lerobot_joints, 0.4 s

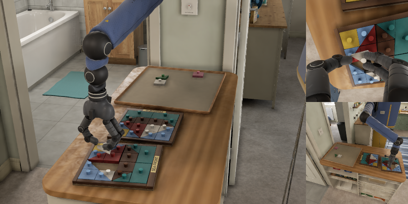R joints 91 7 -114 77 -67 6 -4, 821 69 58, 1 0 -100, -97 25 -1, 27, tips 0 -23 158, 15 25 160, -15 27 160. Torso joints 830. Base. Camera 439 1244 777, 15 -90 -42, -99 -16 -2
{"j1.pos": 91.2, "j2.pos": 6.9, "j3.pos": -114.0, "j4.pos": 76.7, "j5.pos": -67.1, "j6.pos": 5.9, "j7.pos": -4.5, "grip.pos": 18, "thumb_x.pos": 0.0, "thumb_y.pos": -23.2, "thumb_z.pos": 158.0, "index_x.pos": 15.2, "index_y.pos": 25.5, "index_z.pos": 160.2, "middle_x.pos": -15.2, "middle_y.pos": 26.6, "middle_z.pos": 160.0, "t1.pos": 829.6, "forward.pos": 0.0, "left.pos": 0.0, "turn_left.pos": 0.0}

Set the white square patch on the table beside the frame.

{"j1.pos": 91.8, "j2.pos": 18.2, "j3.pos": -114.3, "j4.pos": 86.0, "j5.pos": -66.8, "j6.pos": 3.1, "j7.pos": -2.6, "grip.pos": 15, "thumb_x.pos": 0.0, "thumb_y.pos": -23.2, "thumb_z.pos": 158.1, "index_x.pos": 15.2, "index_y.pos": 23.0, "index_z.pos": 160.4, "middle_x.pos": -15.2, "middle_y.pos": 22.0, "middle_z.pos": 160.5, "t1.pos": 834.7, "forward.pos": 0.0, "left.pos": 0.1, "turn_left.pos": 0.0}
